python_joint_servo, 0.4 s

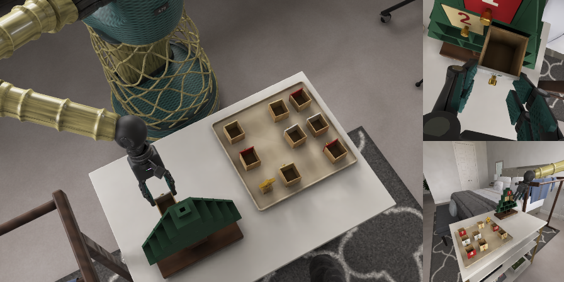R joints 144 58 35 115 -92 -60 60, 742 -390 233, 43 -8 -90, -18 -98 0, 53. Torso joints 536. Base. Camera 1206 -472 1491, -36 21 -91, 62 78 -6
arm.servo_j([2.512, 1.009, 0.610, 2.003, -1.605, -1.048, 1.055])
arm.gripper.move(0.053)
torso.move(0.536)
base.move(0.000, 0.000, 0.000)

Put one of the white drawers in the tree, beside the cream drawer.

arm.servo_j([2.480, 0.975, 0.616, 1.941, -1.581, -1.021, 1.023])
arm.gripper.move(0.048)
